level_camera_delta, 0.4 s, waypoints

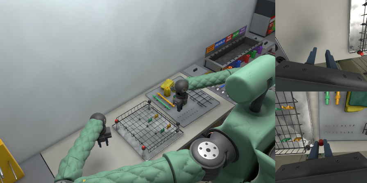R 217 1228 1202, 0 100 1, 67 -1 74, 17. L -275 1174 885, -1 100 0, 97 1 24, 30. Base. Camera 2171, -4 66 75, 100 6 0

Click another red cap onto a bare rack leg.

R480514420499500500483 B500500500
